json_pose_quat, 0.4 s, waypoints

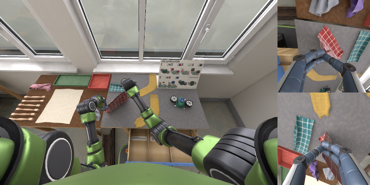R 581 108 933, 14 6 -99, -91 -38 -15, 0, tips 0 -7 145, 12 3 146, -12 4 147. L 435 264 932, 16 -14 -98, 99 2 16, 0, tips 0 5 141, 12 -6 144, -12 -7 144. Base. Head 0 57. Camera 102 1 1651, 54 0 -84, 0 -100 0
{"right": {"position": [0.581, 0.108, 0.933], "rotation": [0.065, -0.830, 0.552, -0.043], "gripper": 0.000, "thumb": [0.000, -0.007, 0.145], "index": [0.012, 0.003, 0.146], "middle": [-0.012, 0.004, 0.147]}, "left": {"position": [0.435, 0.264, 0.932], "rotation": [0.106, 0.700, 0.706, 0.007], "gripper": 0.000, "thumb": [0.000, 0.005, 0.141], "index": [0.012, -0.006, 0.144], "middle": [-0.012, -0.007, 0.144]}, "base": [0.000, 0.000, 0.000], "head": [0.002, 0.999]}

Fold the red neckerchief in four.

{"right": {"position": [0.562, 0.089, 0.907], "rotation": [0.058, -0.838, 0.542, -0.037], "thumb": [0.000, 0.014, 0.134], "index": [0.012, -0.011, 0.138], "middle": [-0.012, -0.014, 0.138]}, "left": {"position": [0.416, 0.245, 0.907], "rotation": [0.107, 0.703, 0.703, 0.007], "thumb": [0.000, -0.007, 0.135], "index": [0.012, 0.003, 0.140], "middle": [-0.012, 0.004, 0.139]}, "base": [0.001, 0.001, 0.000]}
